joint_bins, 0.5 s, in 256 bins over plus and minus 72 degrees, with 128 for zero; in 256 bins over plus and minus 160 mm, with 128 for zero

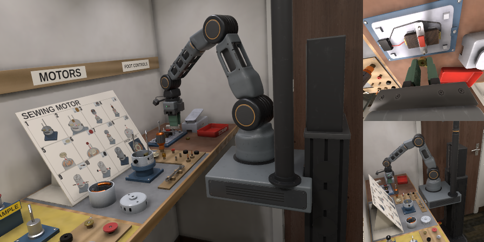R joints 17 15 113 0 51 -19, 446 -122 939, 1 -1 -100, 4 -100 1, 18. Torso joints 452. Base. Camera -158 949 1230, 46 -86 -23, -89 -45 -10

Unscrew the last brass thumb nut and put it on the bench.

122 122 153 128 109 135 40 128 128 128 128
